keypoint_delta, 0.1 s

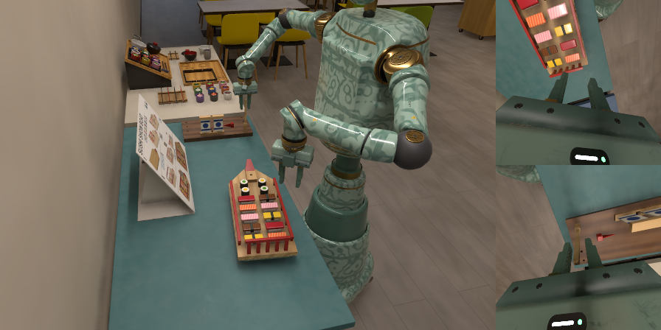R -3 794 1649, 1 100 1, -98 1 -21, 26. L 133 655 863, 0 100 -1, 93 -1 -37, 39. Base. Camera 1713, 1 57 82, 100 -1 0

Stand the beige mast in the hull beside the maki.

R500500500475500495525499505 B500500500
